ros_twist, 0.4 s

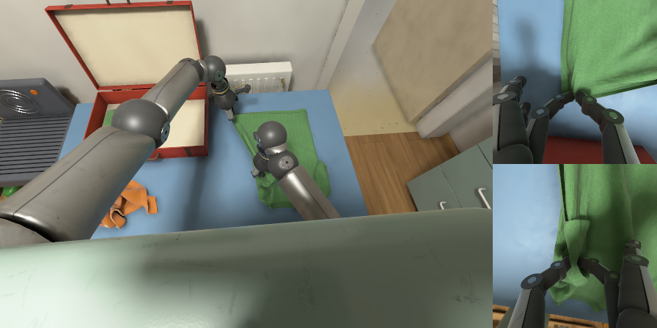R 418 -98 34, 1 -2 -100, 38 -92 2, 2, tips 0 -12 144, 23 84 143, 0 8 145, -23 85 142. L 677 3 34, 3 -20 -98, -100 -4 -2, 0, tips 0 10 146, 23 -80 144, 0 -8 148, -23 -80 144. Base. Head -5 64. Camera 117 -5 735, 44 -4 -90, -8 -100 0

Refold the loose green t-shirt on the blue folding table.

right_twist: {linear: {x: 0.000, y: 0.012, z: -0.002}, angular: {x: 0.00, y: 0.00, z: 0.00}}
right_gripper: {position: 0.000}
right_thumb: {thumb_x: 0.000, thumb_y: 0.000, thumb_z: 0.000}
right_index: {index_x: 0.000, index_y: 0.000, index_z: 0.000}
right_middle: {middle_x: 0.000, middle_y: 0.000, middle_z: 0.000}
right_ring: {ring_x: 0.000, ring_y: 0.000, ring_z: 0.000}
left_twist: {linear: {x: -0.001, y: 0.024, z: -0.004}, angular: {x: 0.05, y: 0.00, z: -0.08}}
left_gripper: {position: 0.000}
left_thumb: {thumb_x: 0.000, thumb_y: 0.000, thumb_z: 0.000}
left_index: {index_x: 0.000, index_y: 0.000, index_z: 0.000}
left_middle: {middle_x: 0.000, middle_y: 0.000, middle_z: 0.000}
left_ring: {ring_x: 0.000, ring_y: -0.002, ring_z: 0.000}
cmd_vel: {linear: {x: 0.000, y: 0.000}, angular: {z: 0.000}}
head: {pan: 0.00, tilt: 0.00}
